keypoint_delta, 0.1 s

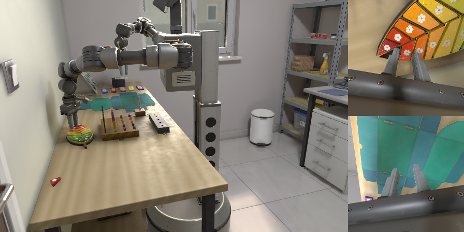R -357 301 1805, 0 100 0, -75 0 -67, 29. L -542 477 1274, 0 100 0, -25 0 -97, 28. Base. Camera 515, -1 33 94, 100 3 0

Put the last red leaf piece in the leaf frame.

R500500500 L513486479495500494507500507 B500500500
